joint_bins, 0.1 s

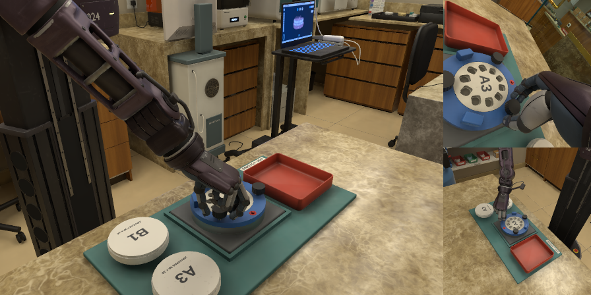R joints 99 47 -148 97 19 -16 92, 511 -237 67, -1 0 -100, 94 35 -1, 31, tips 13 18 104, 21 60 105, 6 62 105, -9 35 48, -19 35 44. Torso joints 787. Base. Camera 699 -678 427, -34 82 -45, 92 39 0

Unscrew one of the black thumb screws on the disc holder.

128 128 128 128 128 128 128 107 128 129 128 128 128 128 128 128 128 128 128 127 129 127 130 128 128 128 128
